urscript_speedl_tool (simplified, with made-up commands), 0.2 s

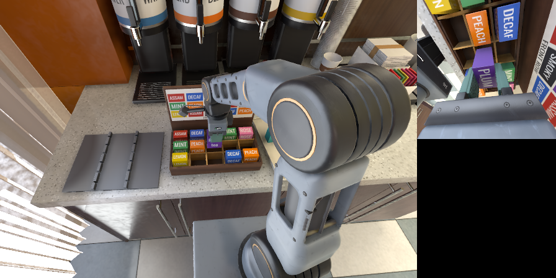R 24 520 414, 0 100 0, -6 0 100, 32. Base. Head -4 53. Camera 645, 0 80 60, 100 0 0

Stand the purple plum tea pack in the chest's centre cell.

speedl(in_tool([-0.001, 0.000, 0.126, 0.00, 0.00, 0.00]), a=5)
rq_move(173)
set_base([0.000, 0.000, 0.00])
set_head([0.00, 0.00])
